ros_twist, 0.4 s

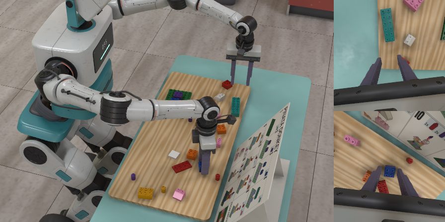R 564 -226 31, -1 0 -100, 32 -95 0, 49. L 627 216 75, 0 0 -100, -99 -10 0, 49. Base. Camera 733 -1436 1348, -18 73 -66, 97 24 0

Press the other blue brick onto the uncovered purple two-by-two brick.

right_twist: {linear: {x: 0.000, y: 0.000, z: -0.001}, angular: {x: 0.00, y: 0.00, z: 0.02}}
right_gripper: {position: 0.020}
left_twist: {linear: {x: 0.000, y: 0.000, z: 0.000}, angular: {x: 0.00, y: 0.00, z: 0.00}}
left_gripper: {position: 0.049}
cmd_vel: {linear: {x: 0.000, y: 0.000}, angular: {z: 0.000}}
